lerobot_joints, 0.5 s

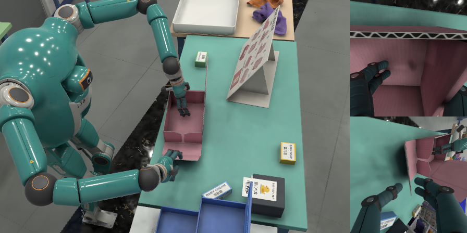R joints 63 67 -58 83 127 -50 -78, 558 -203 97, 21 73 -65, -1 67 75, 24, tips 0 -21 146, 12 20 147, -12 20 146. L joints 98 51 -103 96 77 -55 -15, 533 155 20, 25 0 -97, -5 100 -1, 82, tips 0 51 145, 12 -49 145, -12 -46 147. Torso joints 467. Base. Camera 750 -878 1139, -17 64 -75, 98 19 -6
{"right_j1.pos": 63.3, "right_j2.pos": 67.1, "right_j3.pos": -58.3, "right_j4.pos": 82.6, "right_j5.pos": 126.6, "right_j6.pos": -50.1, "right_j7.pos": -77.5, "right_grip.pos": 19, "right_thumb_x.pos": 0.0, "right_thumb_y.pos": -21.2, "right_thumb_z.pos": 145.5, "right_index_x.pos": 11.5, "right_index_y.pos": 20.0, "right_index_z.pos": 146.8, "right_middle_x.pos": -11.5, "right_middle_y.pos": 20.3, "right_middle_z.pos": 146.5, "left_j1.pos": 97.8, "left_j2.pos": 50.7, "left_j3.pos": -102.9, "left_j4.pos": 95.5, "left_j5.pos": 77.2, "left_j6.pos": -54.6, "left_j7.pos": -15.0, "left_grip.pos": 65, "left_thumb_x.pos": 0.0, "left_thumb_y.pos": 51.4, "left_thumb_z.pos": 144.9, "left_index_x.pos": 11.5, "left_index_y.pos": -49.2, "left_index_z.pos": 144.8, "left_middle_x.pos": -11.5, "left_middle_y.pos": -46.4, "left_middle_z.pos": 146.7, "t1.pos": 467.1, "forward.pos": 0.0, "left.pos": 0.0, "turn_left.pos": 0.0}

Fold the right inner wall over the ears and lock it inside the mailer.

{"right_j1.pos": 50.8, "right_j2.pos": 66.1, "right_j3.pos": -53.2, "right_j4.pos": 86.2, "right_j5.pos": 129.0, "right_j6.pos": -35.5, "right_j7.pos": -83.0, "right_grip.pos": 24, "right_thumb_x.pos": 0.0, "right_thumb_y.pos": -24.2, "right_thumb_z.pos": 145.5, "right_index_x.pos": 11.5, "right_index_y.pos": 23.0, "right_index_z.pos": 146.8, "right_middle_x.pos": -11.5, "right_middle_y.pos": 23.3, "right_middle_z.pos": 146.5, "left_j1.pos": 97.5, "left_j2.pos": 49.0, "left_j3.pos": -103.9, "left_j4.pos": 94.8, "left_j5.pos": 75.9, "left_j6.pos": -55.6, "left_j7.pos": -13.9, "left_grip.pos": 64, "left_thumb_x.pos": 0.0, "left_thumb_y.pos": 49.0, "left_thumb_z.pos": 145.2, "left_index_x.pos": 11.5, "left_index_y.pos": -49.8, "left_index_z.pos": 146.9, "left_middle_x.pos": -11.5, "left_middle_y.pos": -46.8, "left_middle_z.pos": 146.7, "t1.pos": 465.6, "forward.pos": 0.0, "left.pos": 0.1, "turn_left.pos": 0.0}
